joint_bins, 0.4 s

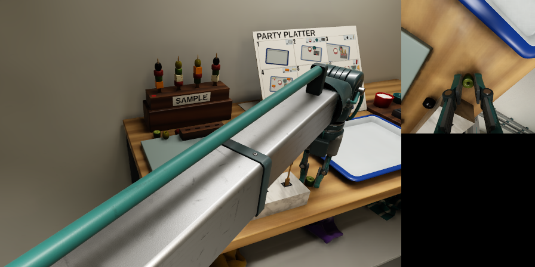R joints 64 92 213 210 0 -92 -12, 442 -790 20, 0 0 -100, -78 -62 0, 19. Torso joints 579. Base. Camera 70 -347 442, 79 -34 -52, -38 -92 3

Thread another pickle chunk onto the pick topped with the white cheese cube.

128 142 130 130 128 114 128 42 128 128 128 128
